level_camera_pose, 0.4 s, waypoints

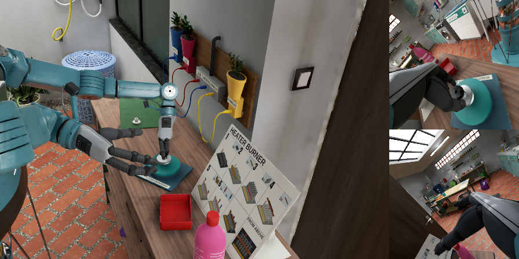R -85 428 586, 90 25 36, 36 3 -93, 96, tips 15 -12 123, 21 106 124, 4 106 125. L -77 772 1036, 0 100 0, -6 0 100, 28, tips 15 -17 124, 15 -76 125, 6 -44 74. Base. Camera 877, 3 54 84, 100 -5 0
R479607397590525536536503407096t500500500i500500500m500500500 L481693509500600500494500600028t500500500i500500500m500500500 B500500500

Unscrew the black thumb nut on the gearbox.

L481693509500600500494500600019t500495500i500507500m500500499
